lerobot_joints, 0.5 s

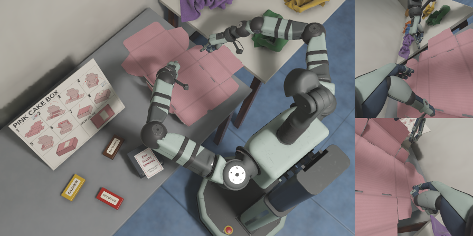R joints 98 47 69 86 29 -11 -92, 598 -178 99, 9 10 -99, 67 73 14, 0, tips 28 66 80, 24 89 104, 4 34 54, -8 32 50. L joints 109 32 69 91 40 -10 -77, 565 70 160, 0 -2 -100, -61 79 -2, 81, tips 13 11 103, 18 -89 104, 3 -89 105, -10 -90 102. Torso joints 695. Base. Camera -32 560 1585, 28 -25 -93, -62 -79 2
{"right_j1.pos": 97.7, "right_j2.pos": 46.8, "right_j3.pos": 68.7, "right_j4.pos": 85.8, "right_j5.pos": 29.3, "right_j6.pos": -10.6, "right_j7.pos": -91.8, "right_grip.pos": 0, "right_thumb_x.pos": 27.9, "right_thumb_y.pos": 66.0, "right_thumb_z.pos": 79.5, "right_index_x.pos": 23.6, "right_index_y.pos": 89.4, "right_index_z.pos": 104.1, "right_middle_x.pos": 4.4, "right_middle_y.pos": 33.6, "right_middle_z.pos": 54.2, "right_ring_x.pos": -8.2, "right_ring_y.pos": 31.9, "right_ring_z.pos": 49.7, "left_j1.pos": 108.8, "left_j2.pos": 32.5, "left_j3.pos": 69.0, "left_j4.pos": 90.8, "left_j5.pos": 40.4, "left_j6.pos": -9.8, "left_j7.pos": -76.6, "left_grip.pos": 100, "left_thumb_x.pos": 12.6, "left_thumb_y.pos": 10.6, "left_thumb_z.pos": 103.2, "left_index_x.pos": 18.1, "left_index_y.pos": -89.1, "left_index_z.pos": 104.3, "left_middle_x.pos": 3.4, "left_middle_y.pos": -89.2, "left_middle_z.pos": 105.1, "left_ring_x.pos": -10.4, "left_ring_y.pos": -90.3, "left_ring_z.pos": 102.3, "t1.pos": 695.4, "forward.pos": 0.0, "left.pos": 0.0, "turn_left.pos": 0.0}

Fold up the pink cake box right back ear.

{"right_j1.pos": 87.1, "right_j2.pos": 44.7, "right_j3.pos": 65.3, "right_j4.pos": 63.6, "right_j5.pos": 17.7, "right_j6.pos": -23.6, "right_j7.pos": -99.0, "right_grip.pos": 0, "right_thumb_x.pos": 27.8, "right_thumb_y.pos": 65.2, "right_thumb_z.pos": 78.9, "right_index_x.pos": 23.8, "right_index_y.pos": 92.9, "right_index_z.pos": 102.5, "right_middle_x.pos": 4.3, "right_middle_y.pos": 33.6, "right_middle_z.pos": 53.9, "right_ring_x.pos": -8.2, "right_ring_y.pos": 32.0, "right_ring_z.pos": 48.9, "left_j1.pos": 95.7, "left_j2.pos": 31.0, "left_j3.pos": 64.7, "left_j4.pos": 87.7, "left_j5.pos": 29.7, "left_j6.pos": -2.2, "left_j7.pos": -82.9, "left_grip.pos": 100, "left_thumb_x.pos": 12.5, "left_thumb_y.pos": 10.1, "left_thumb_z.pos": 103.7, "left_index_x.pos": 18.8, "left_index_y.pos": -89.4, "left_index_z.pos": 103.8, "left_middle_x.pos": 3.3, "left_middle_y.pos": -89.1, "left_middle_z.pos": 104.5, "left_ring_x.pos": -10.4, "left_ring_y.pos": -90.5, "left_ring_z.pos": 102.3, "t1.pos": 694.9, "forward.pos": 0.0, "left.pos": 0.0, "turn_left.pos": 0.0}
